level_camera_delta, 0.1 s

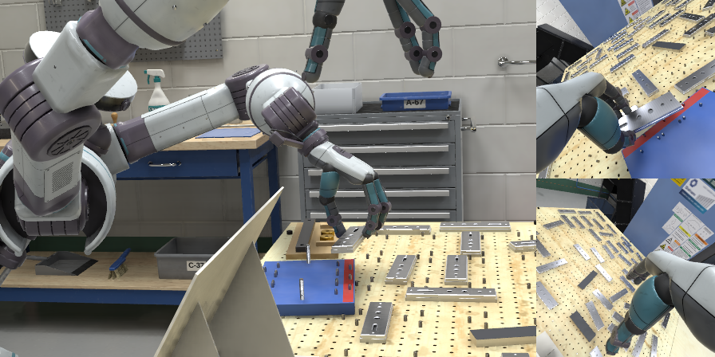R 121 78 1107, 0 100 0, 99 0 16, 119, tips 21 -14 152, 30 130 154, 6 130 155. L 139 418 1611, 3 100 -7, -96 4 29, 33, tips 22 -33 152, 33 -86 154, 9 -86 154. Camera 521, -1 19 98, 100 6 0

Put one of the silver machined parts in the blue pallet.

R500500500t500500500i500500500 L487499479497526499485t502470490i498516496m499516495
